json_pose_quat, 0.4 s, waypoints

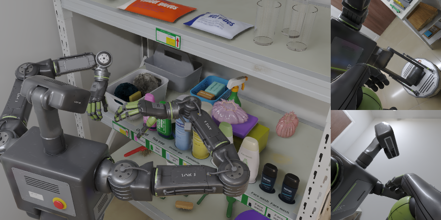R 234 -148 306, -37 68 -64, -31 55 77, 93, tips 15 -7 125, 21 101 126, 4 101 126, -12 100 122, -27 101 104. L 408 72 190, 0 -25 -97, 97 -24 6, 47, tips 15 -16 124, 21 -77 126, 4 -78 125, -12 -79 122, -28 -80 109. Base. Camera -630 -604 1065, 76 29 -58, 35 -94 -1
{"right": {"position": [0.234, -0.148, 0.306], "rotation": [0.105, 0.229, -0.875, -0.414], "gripper": 0.093, "thumb": [0.015, -0.007, 0.125], "index": [0.021, 0.101, 0.126], "middle": [0.004, 0.101, 0.126], "ring": [-0.012, 0.100, 0.122], "little": [-0.027, 0.101, 0.104]}, "left": {"position": [0.408, 0.072, 0.190], "rotation": [0.098, 0.783, 0.609, -0.078], "gripper": 0.047, "thumb": [0.015, -0.016, 0.124], "index": [0.021, -0.077, 0.126], "middle": [0.004, -0.078, 0.125], "ring": [-0.012, -0.079, 0.122], "little": [-0.028, -0.080, 0.109]}, "base": [0.000, 0.000, 0.000]}

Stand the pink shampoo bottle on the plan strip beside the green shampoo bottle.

{"right": {"position": [0.229, -0.146, 0.308], "rotation": [0.103, 0.231, -0.875, -0.412], "gripper": 0.092, "ring": [-0.012, 0.101, 0.122]}, "left": {"position": [0.403, 0.074, 0.192], "rotation": [0.101, 0.783, 0.609, -0.076], "thumb": [0.015, -0.015, 0.124]}, "base": [-0.001, 0.000, 0.000]}
